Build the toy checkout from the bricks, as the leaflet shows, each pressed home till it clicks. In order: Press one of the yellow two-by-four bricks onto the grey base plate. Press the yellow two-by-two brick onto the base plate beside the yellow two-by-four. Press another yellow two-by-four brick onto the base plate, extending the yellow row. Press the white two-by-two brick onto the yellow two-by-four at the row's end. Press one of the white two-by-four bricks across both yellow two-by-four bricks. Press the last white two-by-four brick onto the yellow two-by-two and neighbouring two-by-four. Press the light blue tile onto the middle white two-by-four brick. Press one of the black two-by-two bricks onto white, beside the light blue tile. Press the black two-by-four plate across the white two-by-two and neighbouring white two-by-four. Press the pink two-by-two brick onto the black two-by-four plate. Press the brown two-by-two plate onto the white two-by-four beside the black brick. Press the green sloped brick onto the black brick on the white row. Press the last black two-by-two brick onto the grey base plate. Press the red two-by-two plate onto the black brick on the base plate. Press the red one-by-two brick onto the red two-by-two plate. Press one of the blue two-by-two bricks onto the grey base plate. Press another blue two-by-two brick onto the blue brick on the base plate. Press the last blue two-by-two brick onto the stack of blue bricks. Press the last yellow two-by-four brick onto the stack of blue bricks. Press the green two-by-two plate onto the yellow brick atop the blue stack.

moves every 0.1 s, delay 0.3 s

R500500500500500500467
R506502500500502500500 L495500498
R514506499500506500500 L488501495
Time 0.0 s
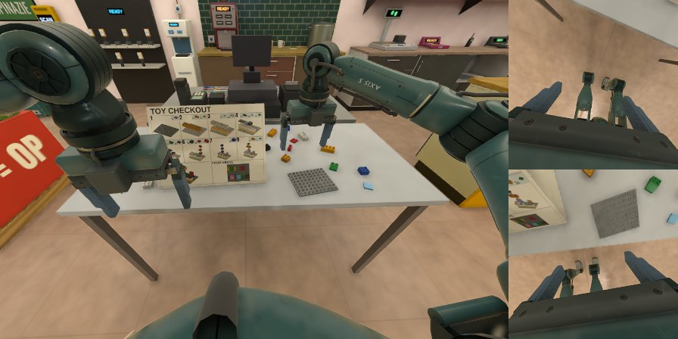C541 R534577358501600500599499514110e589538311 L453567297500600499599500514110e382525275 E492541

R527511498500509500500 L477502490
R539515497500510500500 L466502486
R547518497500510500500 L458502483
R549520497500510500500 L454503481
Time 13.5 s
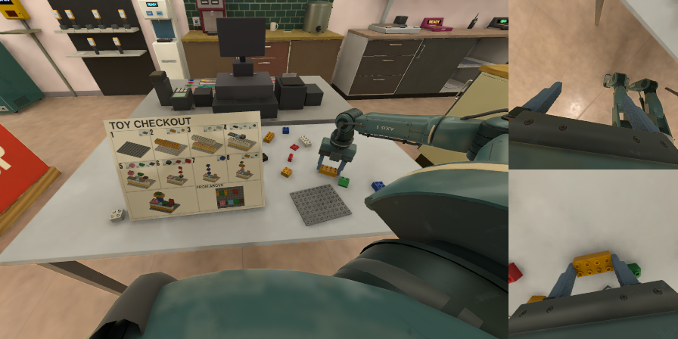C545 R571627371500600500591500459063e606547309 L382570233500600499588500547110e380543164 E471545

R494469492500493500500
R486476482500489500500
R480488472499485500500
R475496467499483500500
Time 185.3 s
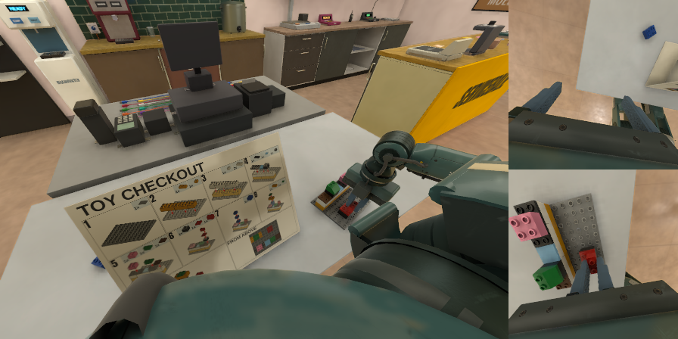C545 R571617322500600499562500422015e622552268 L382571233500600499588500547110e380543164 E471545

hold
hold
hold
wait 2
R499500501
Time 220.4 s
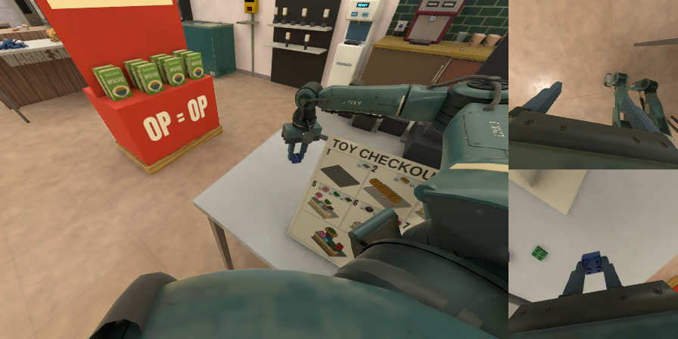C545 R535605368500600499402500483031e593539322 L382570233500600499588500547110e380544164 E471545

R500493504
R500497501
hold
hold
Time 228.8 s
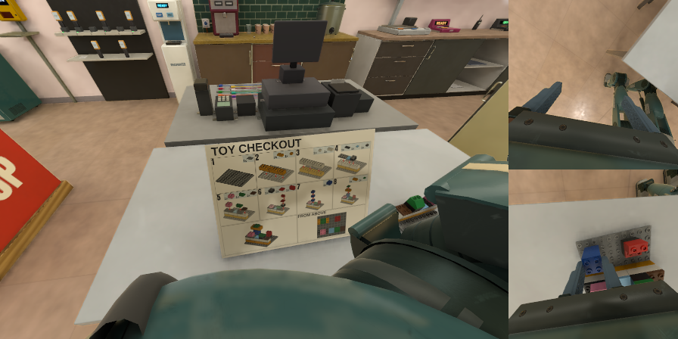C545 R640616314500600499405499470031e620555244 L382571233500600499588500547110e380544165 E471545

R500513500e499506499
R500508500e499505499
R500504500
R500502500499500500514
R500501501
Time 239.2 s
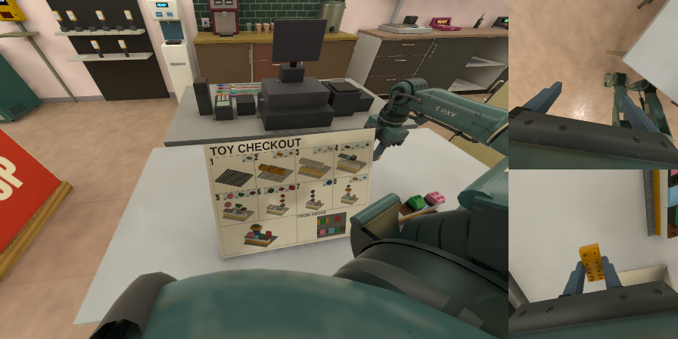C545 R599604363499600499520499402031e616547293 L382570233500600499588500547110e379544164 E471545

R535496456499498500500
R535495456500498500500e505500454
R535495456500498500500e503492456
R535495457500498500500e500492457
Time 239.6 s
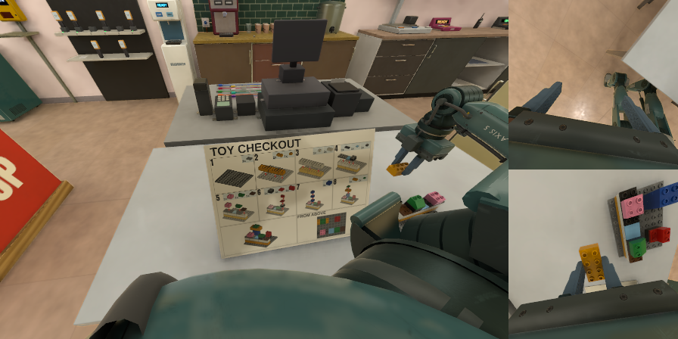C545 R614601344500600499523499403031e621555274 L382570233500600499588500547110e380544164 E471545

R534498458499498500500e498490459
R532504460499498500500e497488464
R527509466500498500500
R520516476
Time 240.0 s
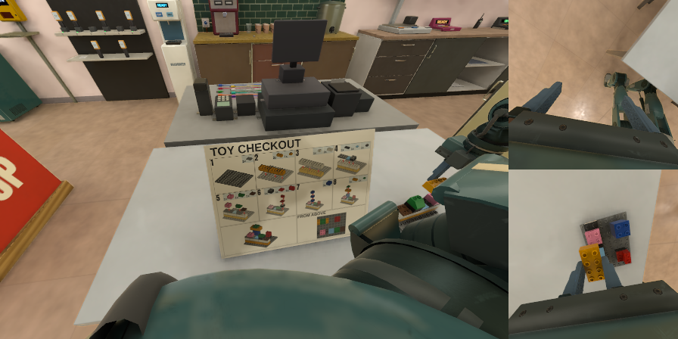C545 R629599326499600500526500403031e622554255 L382571233500600499588500547110e380544164 E471545

R512521486500499499500
R505520494499499499500
R501516499
R500509500
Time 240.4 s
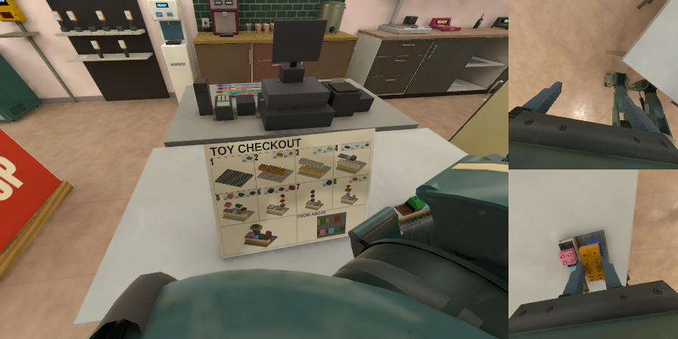C545 R639604313499600499528500404031e620551242 L382570233500600499588500547110e379544164 E471545

hold
hold
hold
hold
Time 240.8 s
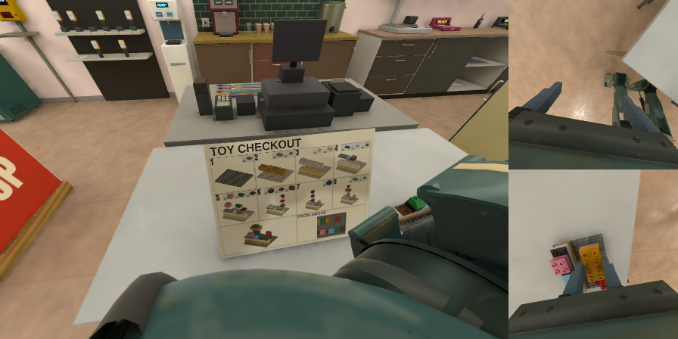C545 R639609312500600499529499404031e620552241 L382570233500600499588500547110e379544164 E471545

hold
hold
R500500501
R500499502
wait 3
R501504500e500504502
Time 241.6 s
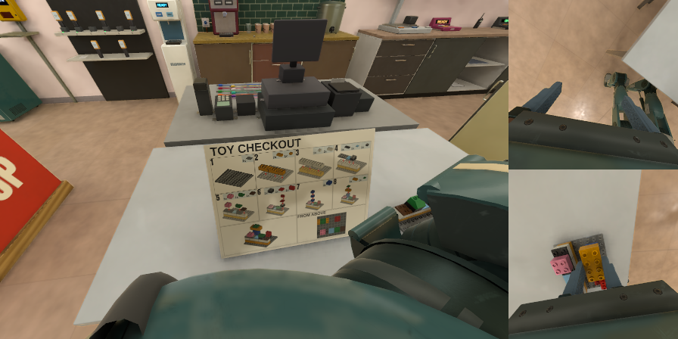C545 R639609313500600499529499404031e620552241 L382570233500600499588500547110e380544164 E471545

R501508500e499507500
R501511500
R500513500
R500515500
R500518500
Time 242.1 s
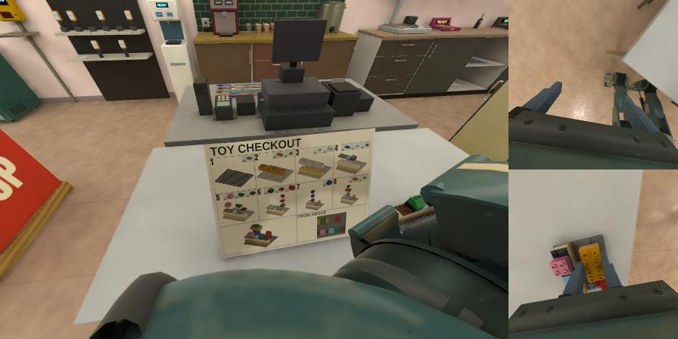C545 R640611313500600499529499404031e620553242 L382570233500600499588500547110e380544164 E471545

R501519500
hold
hold
hold
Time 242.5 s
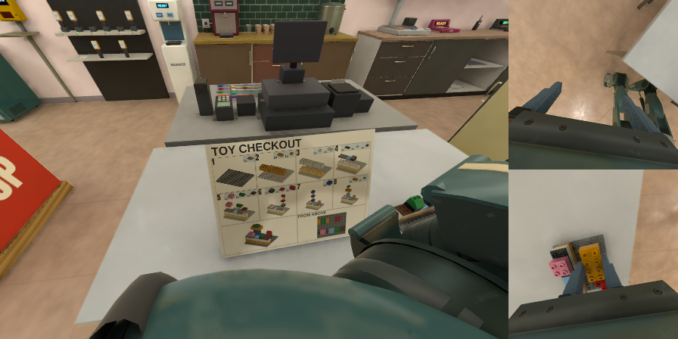C545 R640611314500600499529499404031e620554243 L382571233500600499588500547110e380544165 E471545

R501513500
R500508500
R500504500
R500502500500500500514
R500501500
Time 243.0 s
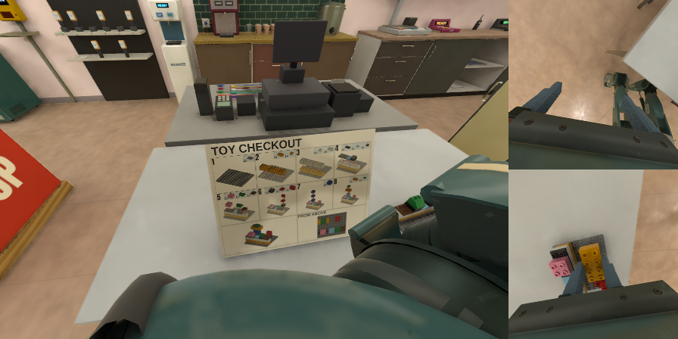C545 R640611313500600499529499404031e620553243 L382571233500600499588500547110e380544164 E471545

hold
hold
R500498500
R500491501
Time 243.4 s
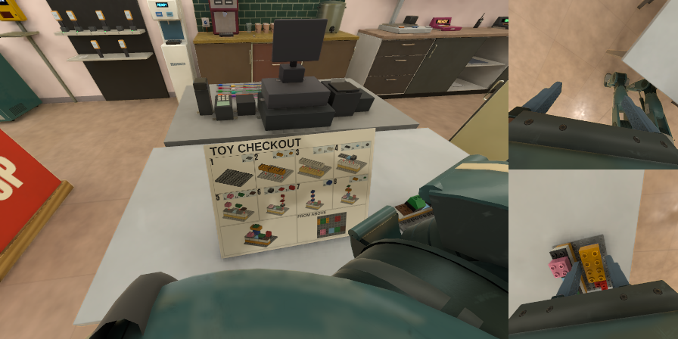C545 R639611313500600499529499404045e620553242 L382570233500600499588500547110e379544164 E471545

R498482503500499500500e501497502
R488480515500497500500e503497511
R477483529500495500500e505497522
R470490538500494500500e506496533
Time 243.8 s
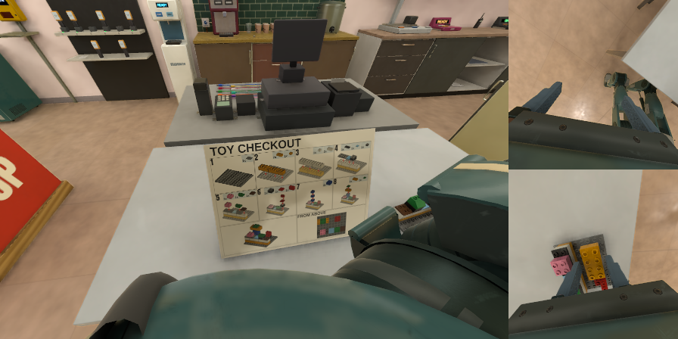C545 R639609313500600499529499404045e620552242 L382570233500600499588500547110e379544164 E471545

R467496542500493500500e505497537
R466499542500493500500e503499540
R466500542500493500500
R467501542500494500500
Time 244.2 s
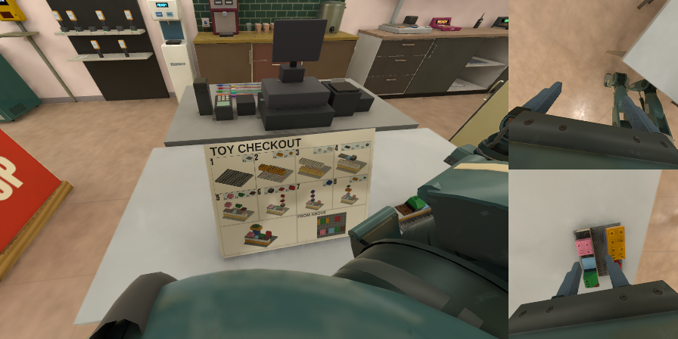C545 R630602325500600499536499407045e621551250 L382570233500600499588500547110e379544164 E471545

R466502542500494501500
R466501542501494501500e493496545
R466501542501493500500
R466501542501493500500
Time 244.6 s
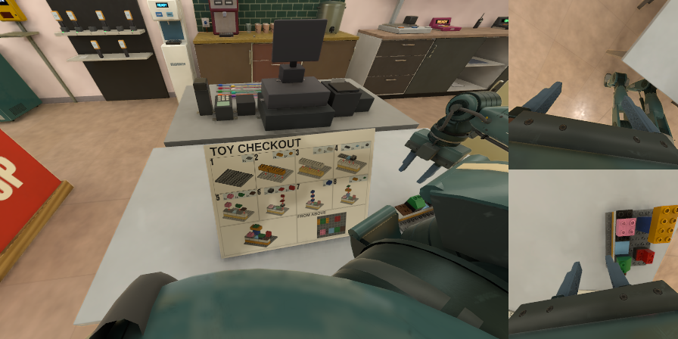C545 R616603343500600498545498411045e622549267 L382570233500600499588500547110e379544164 E471545

R465502541500493500500
R463501538500494500500
R459501534501494500500
R455501528501493500500
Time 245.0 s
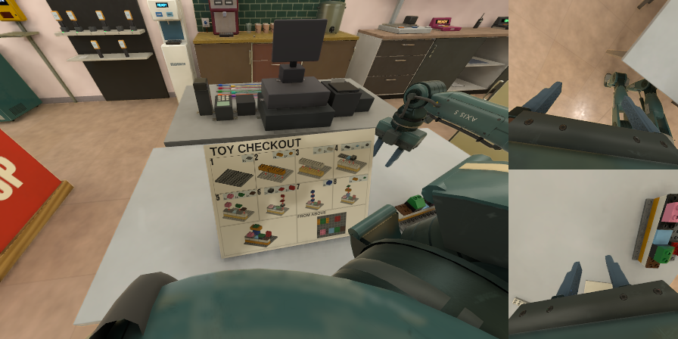C545 R602603361500600499553499415045e618546286 L382570233500600499588500547110e380544164 E471545

R452502522501493501500
R449502516500493501500
R448501510500494500500
R447501503500494500500e481494520
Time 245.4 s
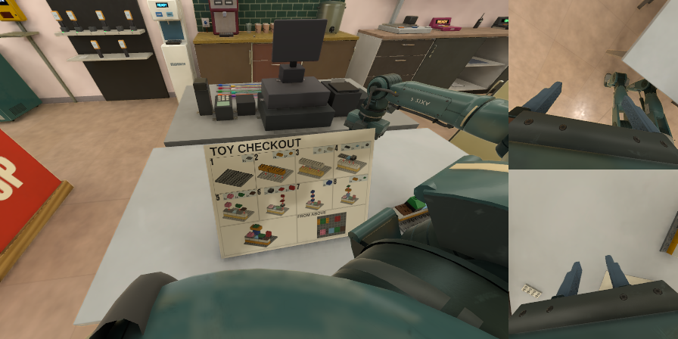C545 R584604374500600499561499421045e610542303 L382570233500600499588500547110e379544164 E471545

R447501498501494500500e483495517
R451501495501493501500e483495516
R457502495500493500500
R467500497500493500500
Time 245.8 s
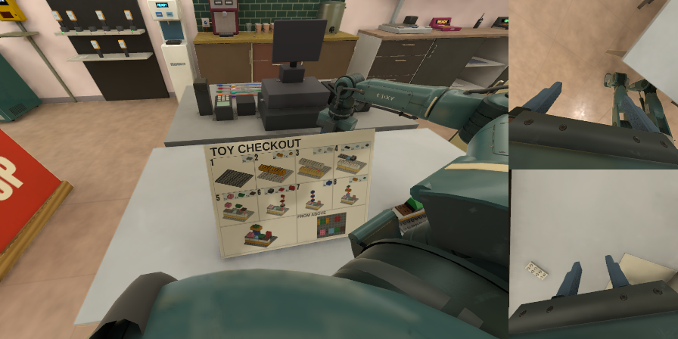C545 R563605378500600499568499427045e602541314 L382571233500600499588500547110e380544164 E471545

R477501498500494501500
R488501498500496501500
R496500499
hold
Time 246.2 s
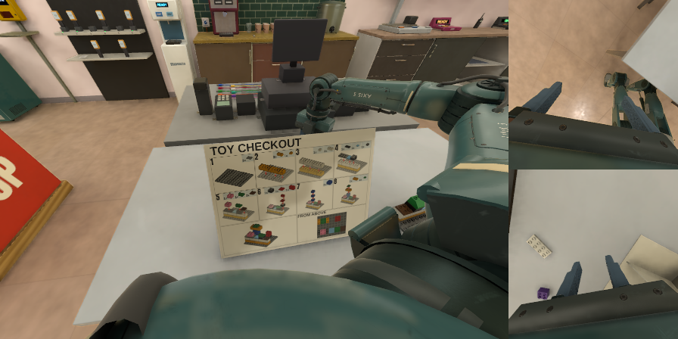C545 R546605376500600499575499434045e595539321 L382570233500600499588500547110e380544164 E471545

hold
hold
Re499497501
Re498492501
Re497487501
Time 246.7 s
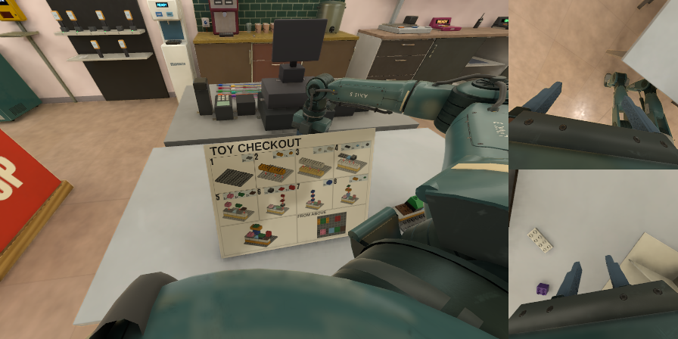C545 R544605376499600499577500436045e594539322 L382570233500600499588500547110e379544164 E471545

Re497488501
Re497488501
R501500500
Re498495501
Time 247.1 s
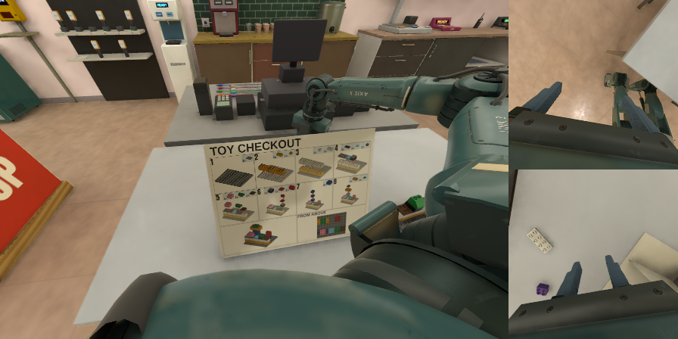C545 R544605376499600499577500436045e593536322 L382570233500600499588500547110e380543164 E471545

hold
hold
hold
B500500502
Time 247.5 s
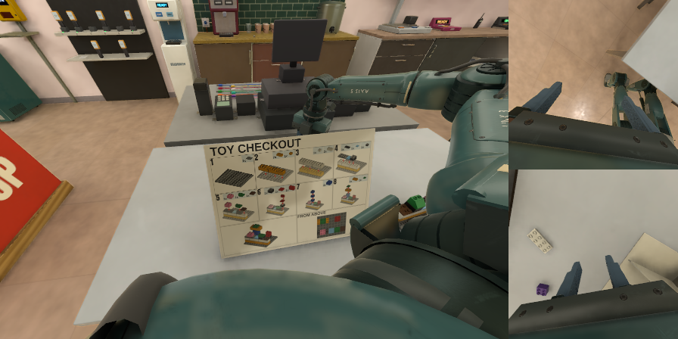C545 R544605376499600499577500436045e592532322 L382570233500600499588500547110e379544164 E471545

B497499512
B494497528
B490495546
R500499500 B488494559
B487493564
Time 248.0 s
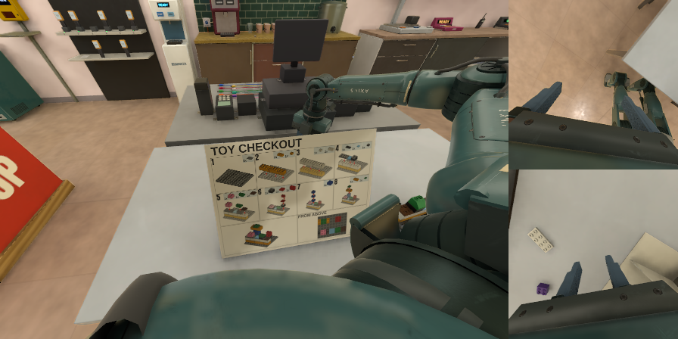C545 R545605376499600499577500436045e592532322 L382570233500600499588500547110e380544164 E471545

B487493562
B489494554
B492496539
B496498520
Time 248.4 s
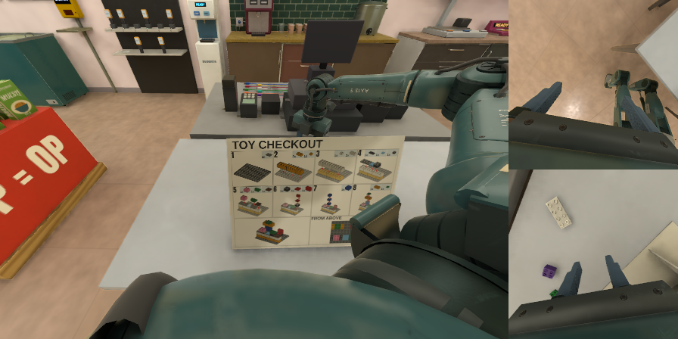C545 R544605376499600499577500436045e592532322 L382570233500600499588500547110e380544164 E471545

B498499511
B497499520
B494497538
B490495554
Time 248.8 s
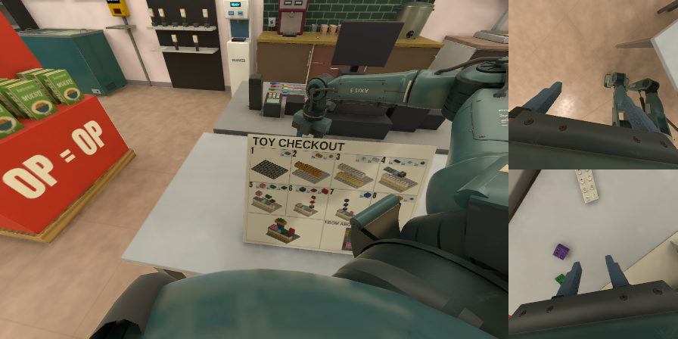C545 R544605376499600499577500436045e592532322 L382570233500600499588500547110e380544164 E471545

B489494563
B488494565
B490495559
B492496547
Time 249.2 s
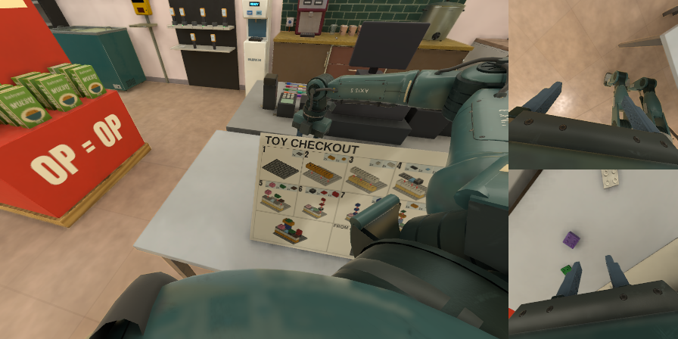C545 R544605376499600499577500436045e593532322 L382570233500600499588500547110e380544164 E471545

B495498529
hold
hold
hold
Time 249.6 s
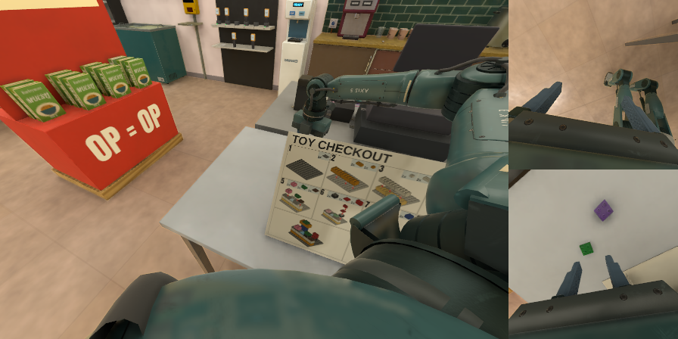C545 R544605376499600499577500436045e592532322 L382570233500600499588500547110e380544164 E471545

hold
hold
R501508501500498500500
R502517502500496500500e499509502
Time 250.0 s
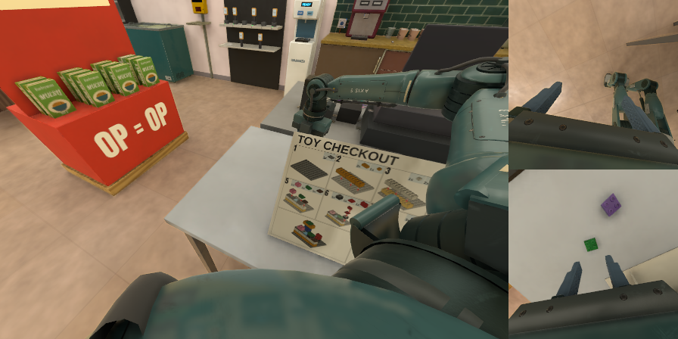C545 R544605376499600499577500436045e592532322 L382570233500600499588500547110e380544164 E471545

R502526502500496500500e498512503
R502529502500496500500
R501523501
R500515500
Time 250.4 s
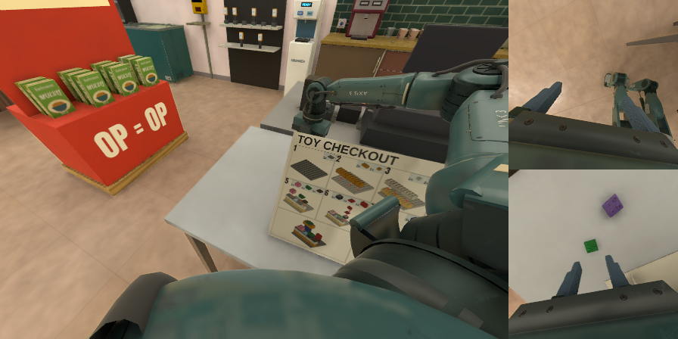C545 R545608377499600499578500438045e592533322 L382570233500600499588500547110e379544164 E471545

R500507500
R500503500
hold
hold
